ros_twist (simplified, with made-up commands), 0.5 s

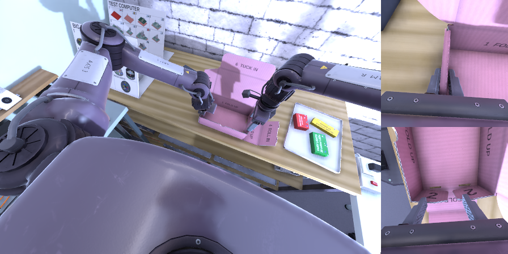R 496 -114 84, -1 0 -100, 100 0 -1, 70. L 523 121 25, 51 1 -86, 1 -100 -1, 15. Base. Head 24 62. Camera 105 27 601, 42 19 -89, 41 -91 0

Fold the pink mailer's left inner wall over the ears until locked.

right_twist: {linear: {x: 0.000, y: 0.000, z: 0.000}, angular: {x: 0.00, y: 0.00, z: 0.00}}
right_gripper: {position: 0.072}
left_twist: {linear: {x: 0.001, y: 0.000, z: -0.001}, angular: {x: 0.00, y: 0.00, z: 0.01}}
left_gripper: {position: 0.006}
cmd_vel: {linear: {x: 0.000, y: 0.000}, angular: {z: 0.000}}
head: {pan: 0.00, tilt: 0.00}
